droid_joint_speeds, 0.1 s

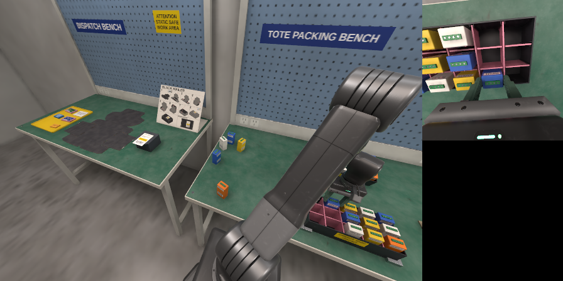R joints 32 45 88 0 47 -31, 451 -318 88, 0 1 -100, 1 100 1, 49. Torso joints 475. Base. Camera -88 30 727, 72 29 -63, 38 -93 0

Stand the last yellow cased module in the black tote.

[-0.30, -0.32, 0.01, -0.07, 0.28, 0.08, 0.55, 0.000, 0.000, 0.000, 0.00]
